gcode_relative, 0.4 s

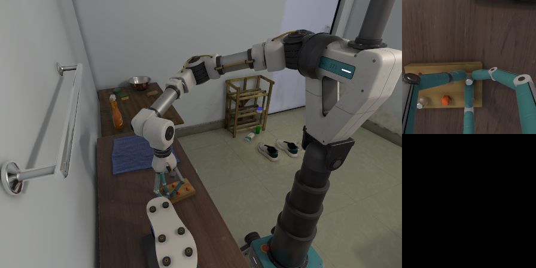R 533 -142 35, -1 0 -100, 94 -33 -1, 11, tips 0 -11 198, 10 6 199, -11 6 198. Base. Camera 585 476 701, -24 -81 -54, -96 29 0

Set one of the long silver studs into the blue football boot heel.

G91 G1 X1.2 Y6.4 Z59.6 A0.1 B0.0 C3.5 S0.0
